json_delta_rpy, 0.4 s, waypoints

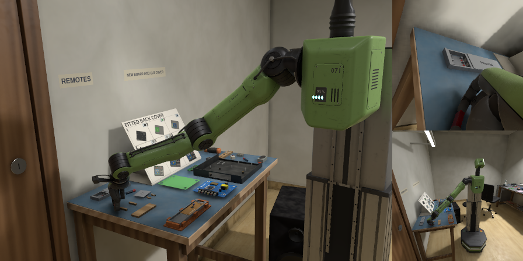R 400 -643 0, 0 0 -100, -45 -89 0, 11, tips 18 28 107, 18 64 108, 6 44 68, -10 40 60. Base. Camera 1012 341 534, -71 -67 -22, -68 74 -3

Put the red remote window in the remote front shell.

{"arm": {"position": {"x": 0.0, "y": 0.0, "z": 10.0}, "rotation": {"roll": -0.3, "pitch": 0.2, "yaw": 0.0}, "grip": 0.00, "thumb": {"thumb_x": 0.6, "thumb_y": 9.7, "thumb_z": -3.9}, "index": {"index_x": 1.8, "index_y": -10.1, "index_z": -4.8}, "middle": {"middle_x": 0.0, "middle_y": 0.0, "middle_z": -3.5}, "ring": {"ring_x": 0.0, "ring_y": 0.5, "ring_z": -2.6}}, "base": {"forward": 0.1, "left": 0.0, "turn_left": -0.1}}
